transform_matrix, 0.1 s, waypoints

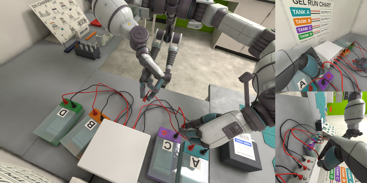R 841 45 184, 82 -5 -58, 6 100 0, 0, tips 22 43 153, 24 70 155, 9 56 78. L 944 219 208, -25 -44 -86, -89 46 2, 0, tips 22 -46 153, 24 -73 155, 9 -56 79. Base. Camera 1173 101 632, -60 -17 -78, -33 94 4
right matrix: -0.576 0.064 0.815 0.841 0.034 0.998 -0.055 0.045 -0.817 -0.004 -0.577 0.184; gripper: 0.000; thumb: 0.022 0.043 0.153; index: 0.024 0.070 0.155; middle: 0.009 0.056 0.078
left matrix: -0.386 -0.888 -0.250 0.944 -0.771 0.459 -0.442 0.219 0.507 0.022 -0.862 0.208; gripper: 0.000; thumb: 0.022 -0.046 0.153; index: 0.024 -0.073 0.155; middle: 0.009 -0.056 0.079
base: 0.000 0.000 0.000

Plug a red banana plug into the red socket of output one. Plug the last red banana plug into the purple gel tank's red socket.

right matrix: -0.576 0.016 0.817 0.855 0.006 1.000 -0.015 0.062 -0.817 -0.004 -0.576 0.183; thumb: 0.023 0.049 0.151; index: 0.025 0.064 0.153
left matrix: -0.384 -0.888 -0.253 0.948 -0.765 0.460 -0.450 0.210 0.516 0.021 -0.856 0.186; thumb: 0.023 -0.052 0.152; index: 0.025 -0.067 0.153
